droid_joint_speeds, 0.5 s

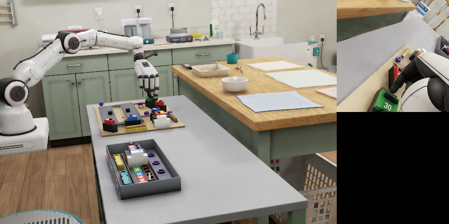R joints -31 53 50 -70 109 77, 728 239 74, 0 -1 -100, 23 -97 0, 26, tips 22 34 177, 22 100 178, 9 61 104, -14 57 93, -30 56 84. Torso joints 405. Base. Camera 334 -1938 605, 21 94 -27, 97 -23 -5

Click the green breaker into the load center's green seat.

[0.00, 0.01, 0.02, 0.02, -0.03, 0.03, 0.81, -0.002, -0.010, 0.002, -0.003, 0.008, 0.001, -0.002, 0.000, 0.006, 0.001, -0.001, 0.007, -0.001, 0.000, 0.004, 0.000, 0.000, 0.000, 0.000]
